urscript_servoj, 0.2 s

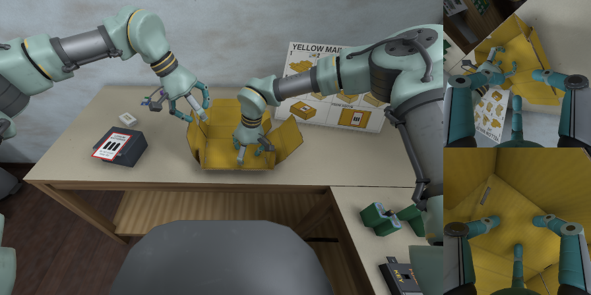R joints 106 16 -126 91 -92 68 132, 519 -82 14, 0 1 -100, -8 100 1, 64, tips 0 -41 143, 33 19 143, -34 23 143. L joints 100 32 -89 91 -94 88 121, 526 64 183, 0 -44 -90, 2 90 -44, 48, tips 0 36 141, 26 -15 134, -26 -15 134. Torso joints 283. Base. Head 0 48. Camera 100 4 517, 67 0 -74, 0 -100 0
servoj([1.8421, 0.2822, -2.2062, 1.5856, -1.6012, 1.1951, 2.2965]) # right
rq_move(141) # right
set_thumb([0.000, -0.041, 0.143]) # right
set_index([0.033, 0.019, 0.143]) # right
set_middle([-0.034, 0.023, 0.143]) # right
servoj([1.7415, 0.5657, -1.5552, 1.5946, -1.6364, 1.5288, 2.1151]) # left
rq_move(168) # left
set_thumb([0.000, 0.036, 0.141]) # left
set_index([0.026, -0.015, 0.134]) # left
set_middle([-0.026, -0.015, 0.134]) # left
set_torso([0.283])
set_base([0.000, 0.000, 0.0000])
set_head([0.0011, 0.8387])

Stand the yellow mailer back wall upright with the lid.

servoj([1.8160, 0.2782, -2.2245, 1.5789, -1.6212, 1.1772, 2.3148]) # right
rq_move(152) # right
set_thumb([0.000, -0.043, 0.144]) # right
set_index([0.025, 0.013, 0.142]) # right
set_middle([-0.034, 0.018, 0.143]) # right
servoj([1.8354, 0.4390, -1.6741, 1.4537, -1.7281, 1.6125, 1.8192]) # left
rq_move(191) # left
set_thumb([0.000, 0.029, 0.137]) # left
set_index([0.020, -0.011, 0.130]) # left
set_middle([-0.020, -0.011, 0.130]) # left
set_base([0.000, 0.000, 0.0003])
set_head([-0.0014, 0.8379])
